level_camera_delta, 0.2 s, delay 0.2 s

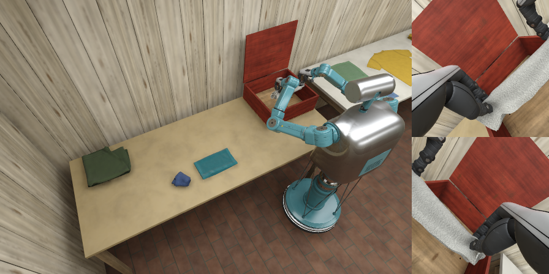R 640 1208 1446, -8 99 14, -53 -16 83, 4, tips 14 31 125, 18 50 125, 5 50 125. L 468 1207 1366, -5 99 16, 31 17 -94, 5, tips 17 -29 125, 22 -48 125, 5 -49 125. Base. Camera 2299, -3 78 62, 100 4 0

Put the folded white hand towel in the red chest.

R480523534498500499497t504523492i502484493m500493496 L479523533498500500495t501476492i498513495m499506497
